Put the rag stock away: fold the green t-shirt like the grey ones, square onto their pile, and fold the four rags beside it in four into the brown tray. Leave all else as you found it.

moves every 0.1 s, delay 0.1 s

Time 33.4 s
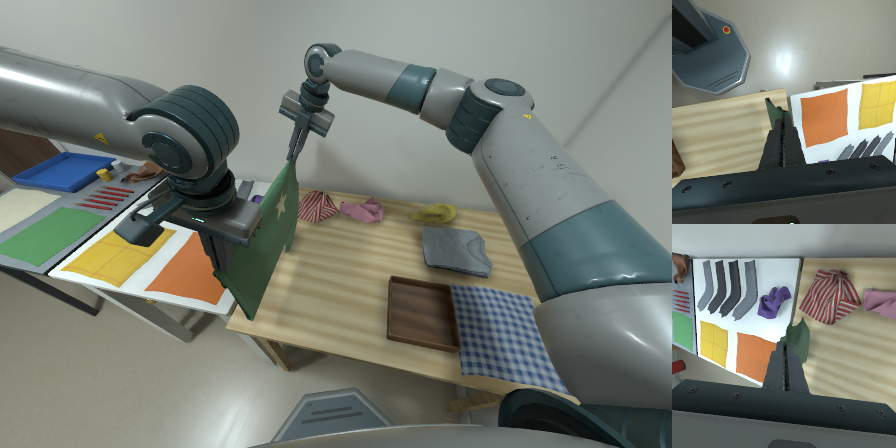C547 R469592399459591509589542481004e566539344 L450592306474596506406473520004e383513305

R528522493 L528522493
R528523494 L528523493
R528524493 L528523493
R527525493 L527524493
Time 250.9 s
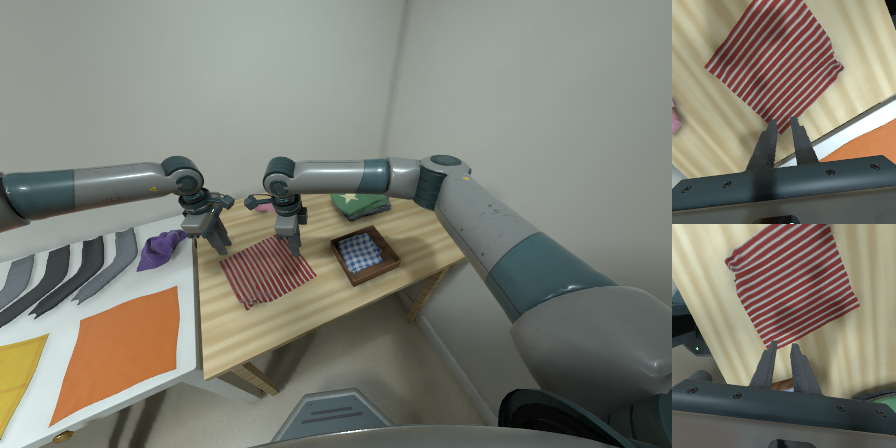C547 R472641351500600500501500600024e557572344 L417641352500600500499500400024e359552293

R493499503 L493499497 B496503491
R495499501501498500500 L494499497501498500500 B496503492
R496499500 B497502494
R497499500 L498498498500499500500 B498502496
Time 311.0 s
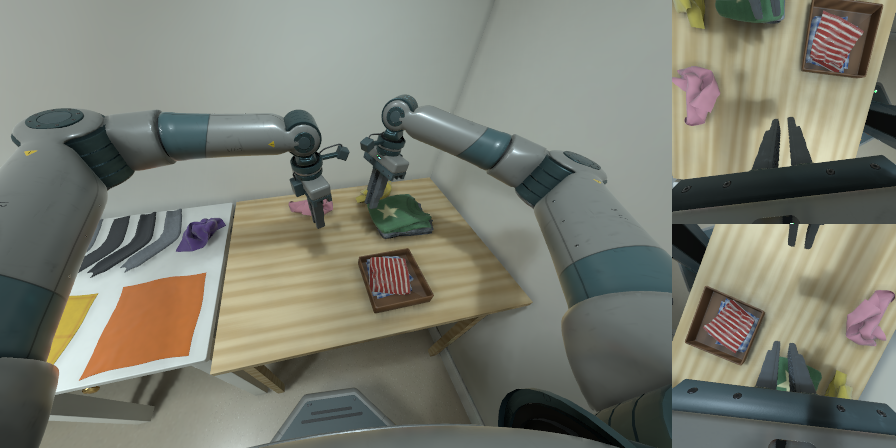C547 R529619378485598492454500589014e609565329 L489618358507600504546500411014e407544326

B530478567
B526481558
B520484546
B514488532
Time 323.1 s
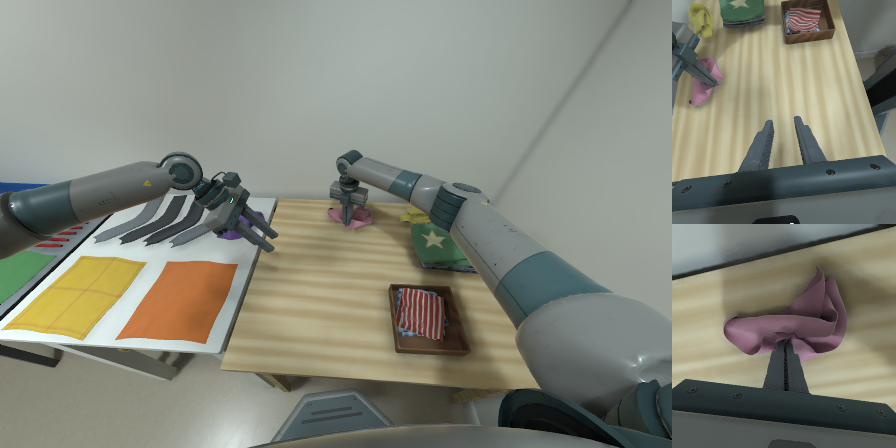C547 R513664402500600500592500460003e571587340 L459624344553585497497498400036e358565291

R501475496500496500500
R500470495500494500500
R500465495500492500500
R501462494500491500500
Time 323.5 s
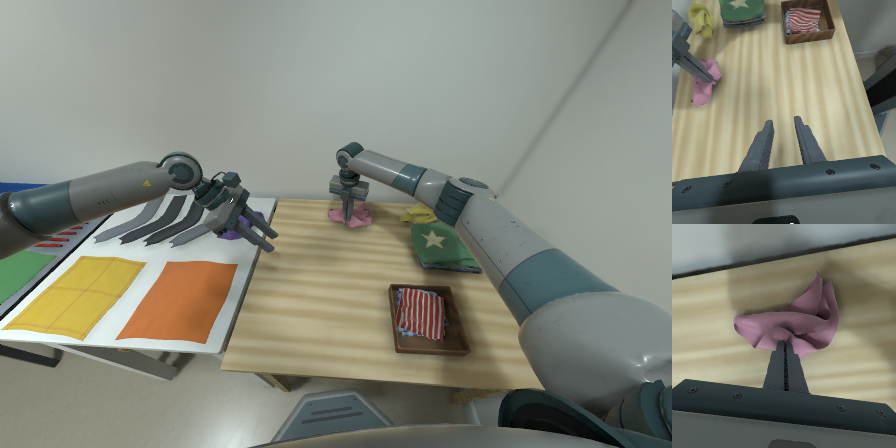C547 R513656401500600500594500465003e573584340 L459623344553585497497498400036e358565291

R501461494500489500500
R501461493500488500500
R501463491499486500500e505478504
R502463491499485500500e506479503
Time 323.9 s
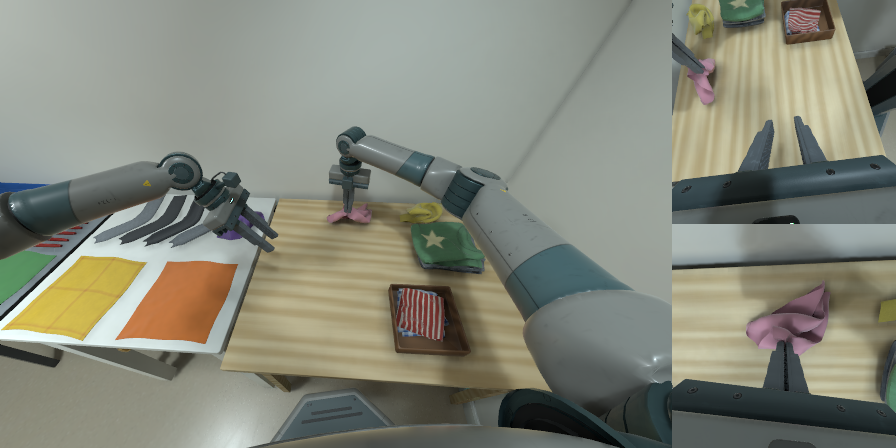C547 R513644400500600501597500477003e576578341 L459623344553585497497498400036e358565291

R503464489499483500500
R503465489500481500500
R504466488500479500500
R505466487500478500500
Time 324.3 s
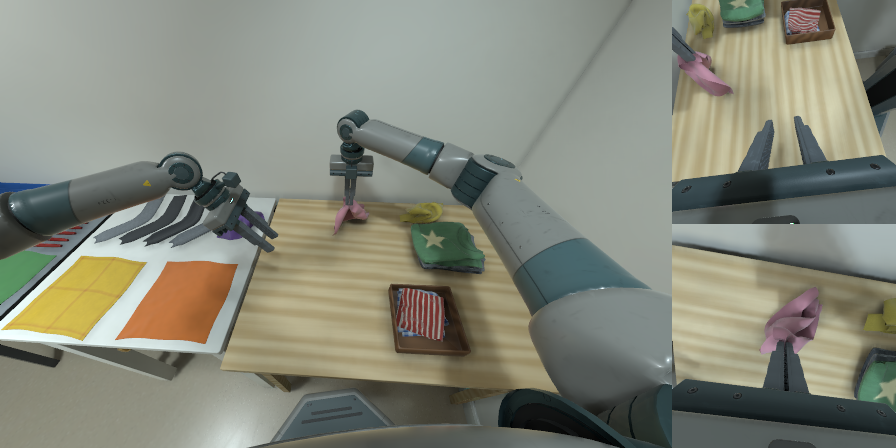C547 R514632396500600501600500498003e580571342 L459623344553585497497498400036e358565291

R505467486499477500500
R504467487499476500500
R504467487499476500500
R504467487500476500500
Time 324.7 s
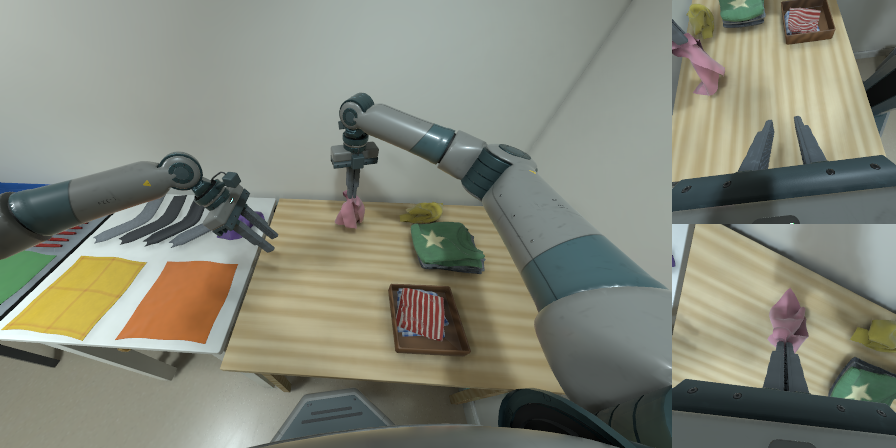C547 R515621392500600500597500525003e583566342 L459623344553585497497498400036e358565291

R504467488500477500500
R504467488500477500500e505480500
R504467489499478500500e504473500 Le502501502
R503467488499478500500e505469500 Le502502502
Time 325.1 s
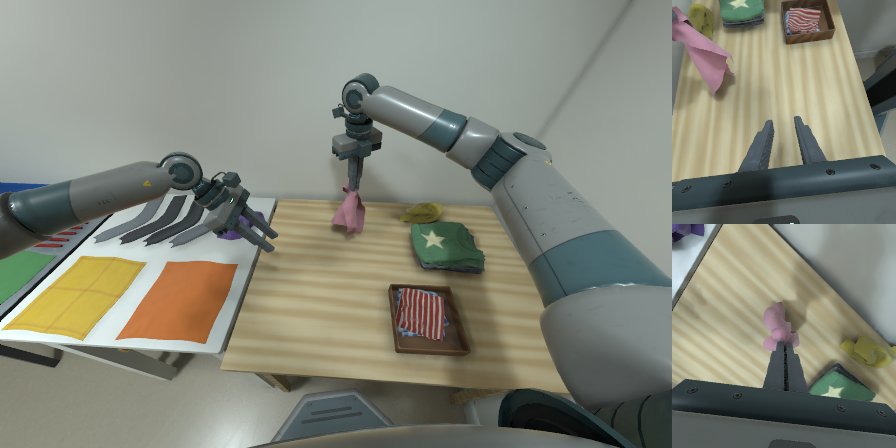C547 R516610389500600500586500551003e586560342 L459624344553585497497498400036e358565291

R503468489500479500500e504472499
R502468489500479500500e502470499
R502468489500479500500e502469498
R502467490500479500500e501470498
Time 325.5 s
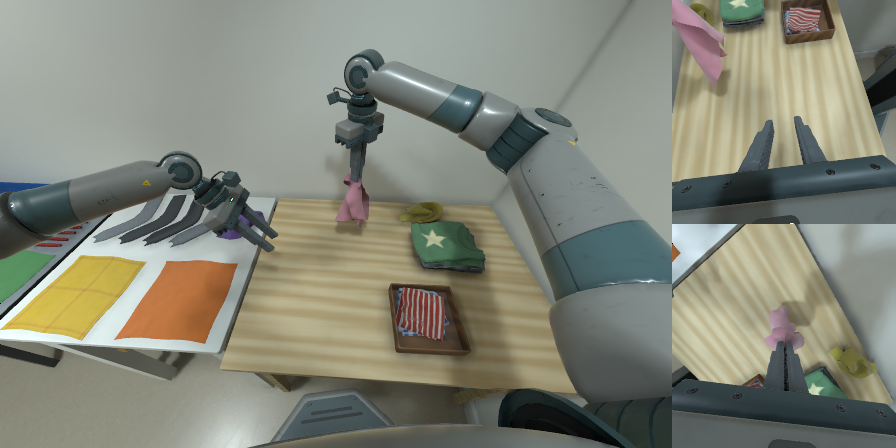C547 R517598385500600500571500571003e588550342 L459623344553585497497498400036e358566291

R503468490500479500500e501471497
R503468490500479500500e502473496
R503468490499478500500e500473496
R502468490499478500500e498473496
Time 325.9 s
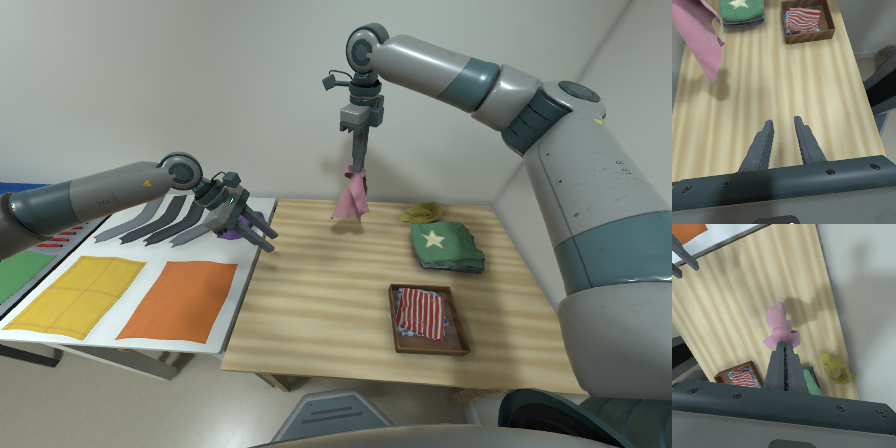C547 R517588382500600500551500586003e590539340 L459623344553585497497498400036e358566291

R502468490499479500500e498472495
R502469491500479500500e498474495
R502471491500481500500
R502474492500482500500e498482496
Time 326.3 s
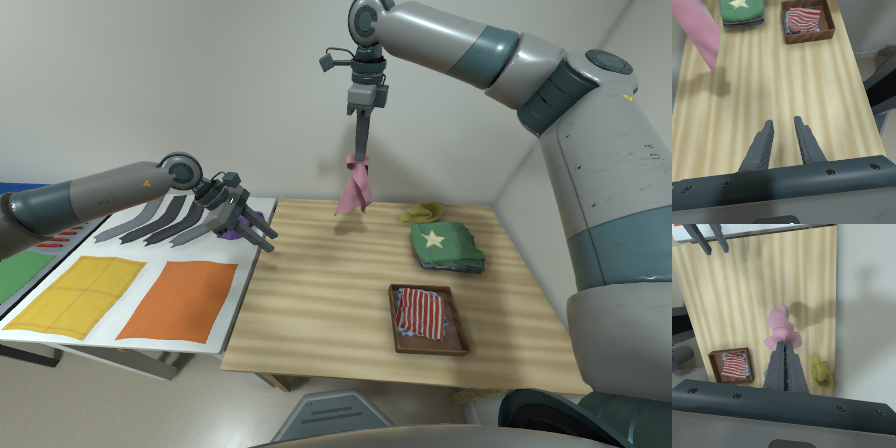C547 R518578379500600500528500596003e590530338 L459623344553585497497498400036e358566291

R501478493500485500500e497483496
R501482494500487500500e497483496
R501486495500491500500e498488497
R501490496500494500500
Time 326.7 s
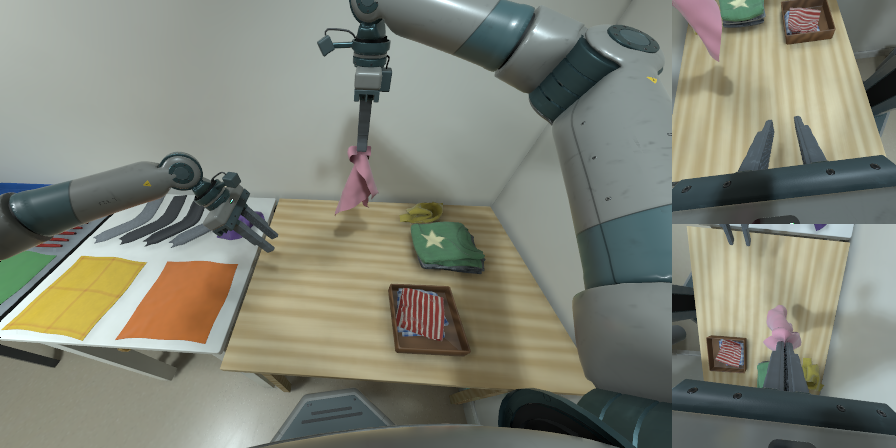C547 R518571377500600500510500599003e590523337 L459624344553585497497498400036e358566291

hold
hold
hold
hold
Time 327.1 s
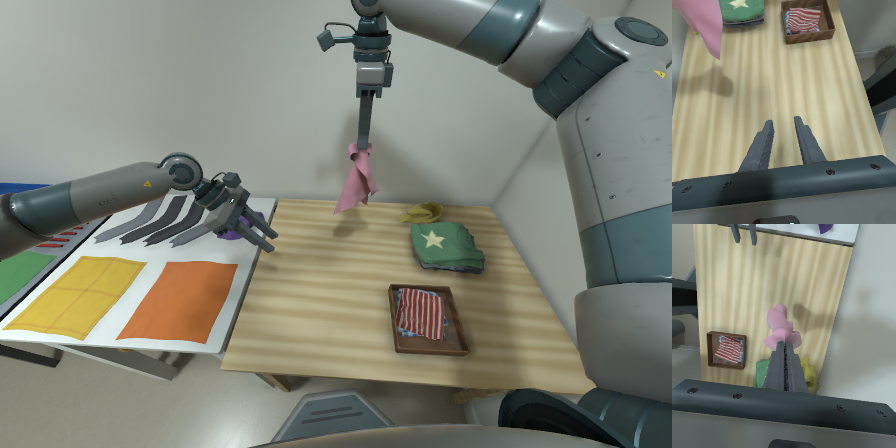C547 R518569377500600499507500600003e590521336 L459624344553585497497498400036e358566291

hold
hold
R501499499
hold
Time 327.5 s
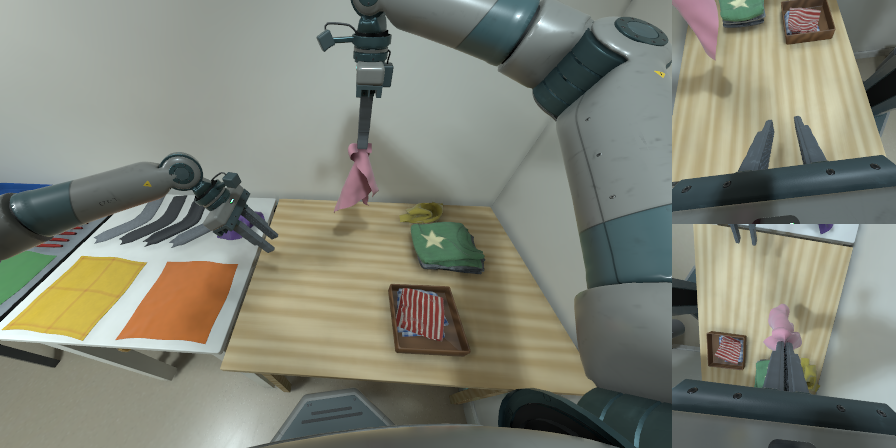C547 R518569377500600500507500600003e590521336 L459624344553585497497498400036e358566291

hold
hold
hold
hold
